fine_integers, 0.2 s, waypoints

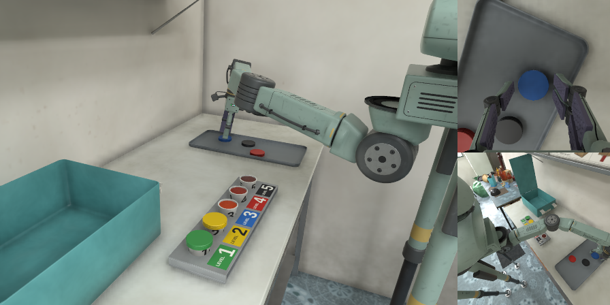R 808 -351 38, 15 9 -98, 49 -87 0, 62. Base. Camera 220 751 459, 43 -82 -38, -88 -48 5
80784,-35129,3766,-29842,-7788,-2625,6243,0,0,0

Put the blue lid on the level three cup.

80774,-35077,2656,-29851,-7787,-2630,6243,-55,4,-3
